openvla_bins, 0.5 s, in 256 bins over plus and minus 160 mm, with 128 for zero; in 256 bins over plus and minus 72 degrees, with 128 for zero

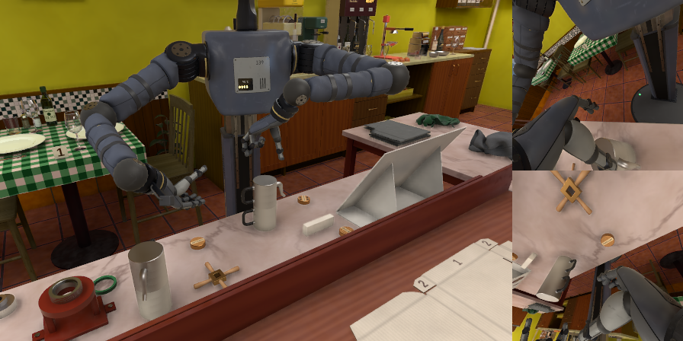R -151 42 931, 68 -31 66, -16 82 55, 95, tips 15 -8 124, 21 102 125, 4 102 125, -13 102 121, -28 100 105. L 25 -51 1036, 2 92 39, 90 15 -40, 95, tips 15 8 124, 24 -101 125, 6 -101 125, -10 -40 65, -21 -39 59. Base. Camera 611, -1 -91 -42

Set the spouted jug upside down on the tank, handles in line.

128 128 128 128 128 128 253 128 128 128 128 128 128 128 128 128 128 128 128 128 128 128 129 118 138 128 128 128 251 128 128 128 128 128 128 128 128 128 128 128 128 128 128 128 128 128 128
